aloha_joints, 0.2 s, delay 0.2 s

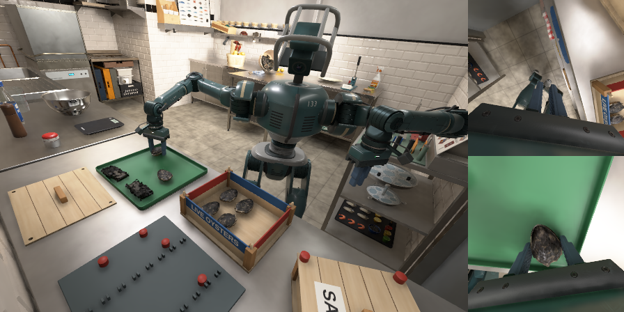R joints 81 126 -95 111 -89 76 -7, 168 -586 24, 1 0 -100, -14 -99 0, 54. L joints 111 54 -95 119 -74 94 -89, 380 202 166, 1 0 -100, 44 -90 1, 14. Torso joints 381. Base. Camera 974 -116 543, -85 -11 -51, -17 98 8
[1.938, 0.937, -1.661, 2.080, -1.285, 1.640, -1.548, 0.12, 1.407, 2.192, -1.651, 1.944, -1.559, 1.326, -0.115, 0.49, 0.381, 0.000, 0.000, 0.000]

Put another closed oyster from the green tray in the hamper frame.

[1.936, 0.938, -1.662, 2.081, -1.288, 1.638, -1.548, 0.12, 1.408, 2.211, -1.439, 1.996, -1.484, 1.519, -0.063, 0.44, 0.382, 0.000, 0.000, 0.000]
